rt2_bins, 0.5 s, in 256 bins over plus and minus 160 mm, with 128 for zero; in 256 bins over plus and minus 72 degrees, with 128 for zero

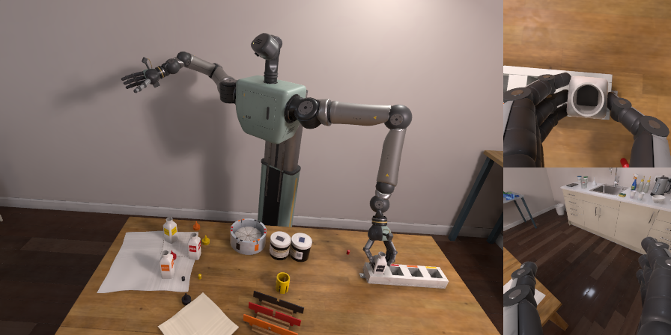R 436 -559 608, 92 -22 -34, -22 -97 3, 126, tips 0 -75 145, 23 74 147, 0 74 147, -23 74 147. L 157 697 92, 37 34 -86, 62 -78 -5, 40, tips 0 30 144, 23 -28 146, 0 -28 146, -23 -27 147. Base. Camera 1212 829 1007, -69 -54 -49, -64 77 5

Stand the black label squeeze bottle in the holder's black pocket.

0 128 128 128 128 128 128 0 128 128 128 128 128 128 128 128 128 128 128 128 128 130 130 128 128 128 205 128 128 128 128 128 128 128 128 128 128 128 128 128 128 128
